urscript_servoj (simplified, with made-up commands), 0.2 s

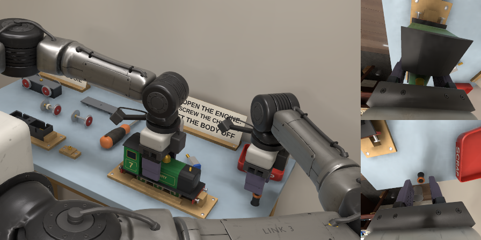R joints 82 51 -86 96 85 -88 135, 550 -298 911, 0 0 -100, 100 0 0, 37. L joints 88 3 -94 88 87 -86 -4, 473 -100 916, 0 0 -100, 100 0 0, 58. Torso joints 434. Base. Camera -183 -438 1499, 77 35 -53, 47 -88 10
right: servoj([1.4263, 0.8918, -1.4969, 1.6772, 1.4751, -1.5374, 2.3498])
right: rq_move(156)
left: servoj([1.5296, 0.0442, -1.6426, 1.5320, 1.5271, -1.5001, -0.0772])
left: rq_move(98)
set_torso([0.434])
set_base([0.000, 0.000, 0.0000])

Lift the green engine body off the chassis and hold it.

right: rq_move(164)
left: rq_move(117)
set_base([0.000, 0.000, 0.0001])
